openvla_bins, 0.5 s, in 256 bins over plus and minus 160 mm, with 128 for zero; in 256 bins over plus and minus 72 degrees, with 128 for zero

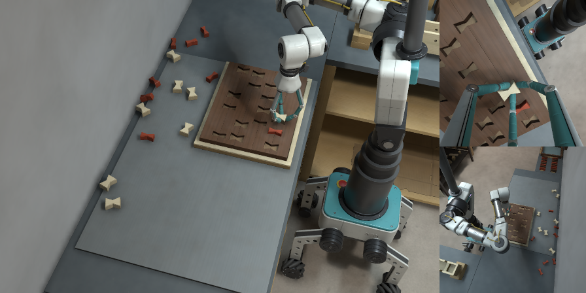R 210 -98 1884, -1 65 76, 24 74 -63, 16, tips 0 -13 199, 12 8 200, -14 8 199. Base. Camera 2259, 2 -63 -78

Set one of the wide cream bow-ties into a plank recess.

128 123 122 128 128 128 2 128 128 128 128 128 128 128 128 128 128 128 128
